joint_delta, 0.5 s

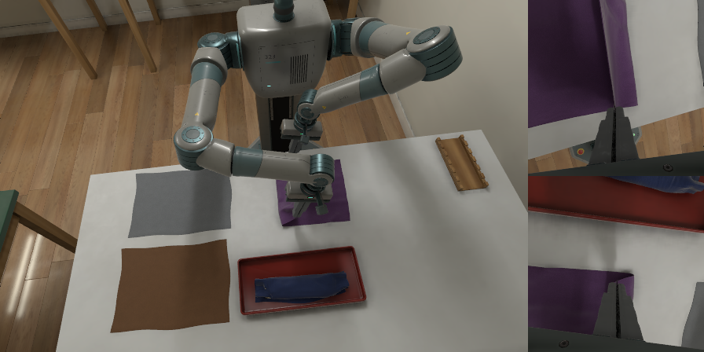R joints 97 13 -97 91 -86 96 -98, 598 -33 939, 0 -21 -98, -6 -98 21, 2. L joints 123 12 -121 136 93 -42 113, 373 -16 940, 0 -20 -98, -6 -98 20, 2. Torso joints 665. Base. Camera 1036 -133 1934, -51 1 -86, 11 99 -6

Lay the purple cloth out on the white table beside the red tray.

R481430473435486515505498 L450584449549341539544499 T499 B500500500
